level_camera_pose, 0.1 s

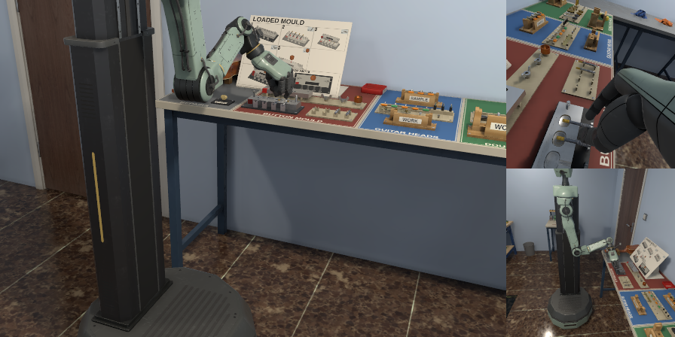R 106 490 1797, 14 94 31, 85 5 -53, 5, tips 19 39 148, 21 75 150, 8 52 83, -13 49 74. Base. Camera 555, 1 40 92, 100 -2 0
R526623699514594531585505447005t500500500i500500500m500500500r500500500 B500500500

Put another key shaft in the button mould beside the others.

R538622696513594532585506447005t500501500i500499500m500499504r500499504
